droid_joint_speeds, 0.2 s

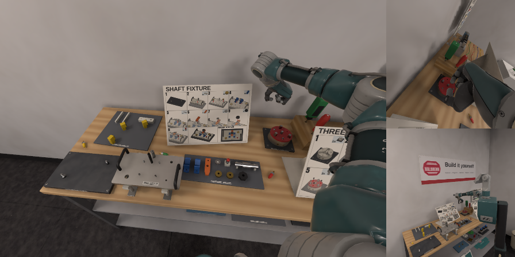R joints 102 63 -114 71 61 -94 126, 542 -572 223, 13 -10 -99, -41 -91 4, 5, tips 17 32 106, 18 62 108, 7 43 74, -10 40 66, -21 39 60. Torso joints 822. Base. Head -20 47. Camera 129 -34 663, 64 -23 -73, -34 -94 0

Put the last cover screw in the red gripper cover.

[0.24, -0.02, 0.13, 0.30, -0.24, -0.18, -0.02, 0.94, 0.000, 0.000, 0.000, 0.000, 0.000, 0.000, 0.000, 0.000, 0.000, 0.000, 0.000, 0.000, 0.000, 0.000, 0.000, 0.000, 0.000, 0.000, 0.00, 0.00, 0.00]
